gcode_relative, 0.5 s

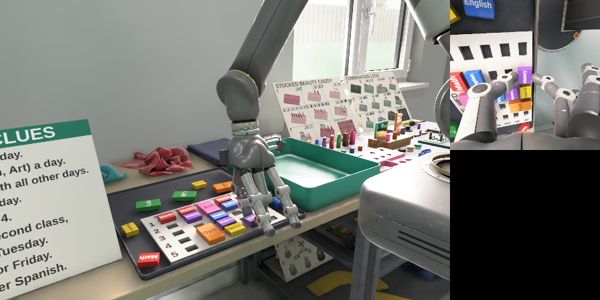R 402 159 47, -17 3 -99, -97 15 17, 25, tips 0 -25 176, 30 111 167, 0 23 178, -30 113 167. Base. Camera -83 562 387, 79 -54 -29, -57 -82 -3

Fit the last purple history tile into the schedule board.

G91 G1 X0.4 Y0.4 Z-4.0 A3.4 B-4.5 C-0.1 S23.1
M100 (thumb) 0.0 -3.1 0.8
M100 (index) 0.0 -0.4 -0.5
M100 (middle) 0.0 4.4 1.5
M100 (ring) 0.0 -3.3 3.1
